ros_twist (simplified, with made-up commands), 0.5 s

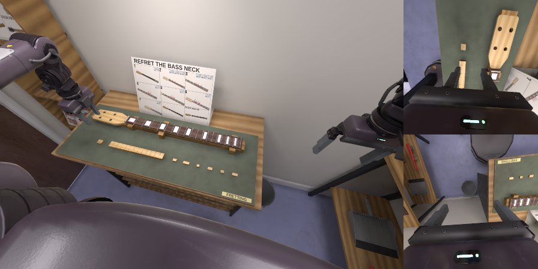R 420 -291 304, 0 0 -100, 0 100 0, 110. L 425 590 184, 0 0 -100, 100 2 0, 48. Base. Head 16 54. Camera 125 21 679, 56 16 -82, 27 -96 0

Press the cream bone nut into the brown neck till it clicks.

finished: true
